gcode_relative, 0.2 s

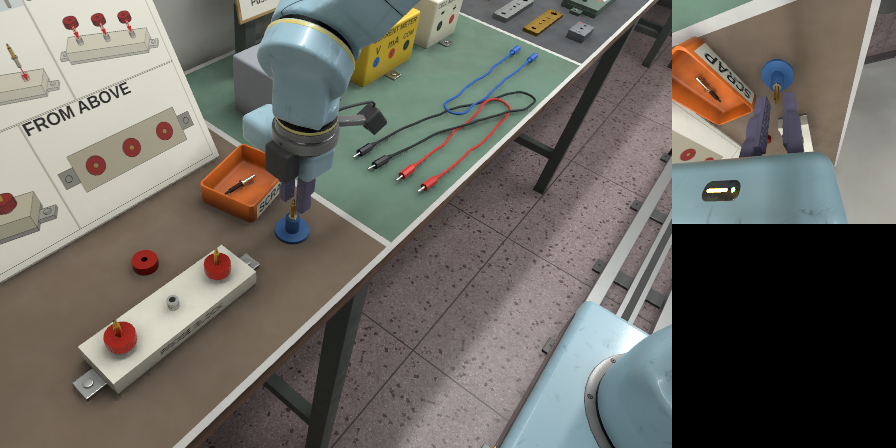R 504 64 62, 0 1 -100, -100 6 0, 16. Camera 232 410 490, 37 -58 -72, -78 -62 11

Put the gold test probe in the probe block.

G91 G1 X3.4 Y-0.9 Z-13.2
